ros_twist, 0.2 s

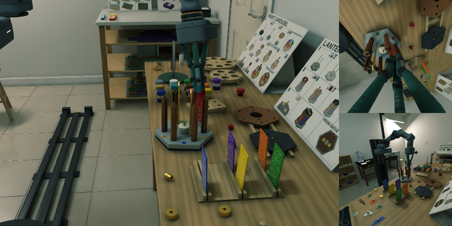R 751 -83 982, 10 -25 -96, 93 38 0, 7. Base. Camera 564 -1033 1360, 9 90 -43, 100 -10 0

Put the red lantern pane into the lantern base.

twist: {linear: {x: 0.000, y: -0.003, z: -0.078}, angular: {x: 0.00, y: 0.00, z: 0.00}}
gripper: {position: 0.000}
cmd_vel: {linear: {x: 0.000, y: 0.000}, angular: {z: 0.00}}
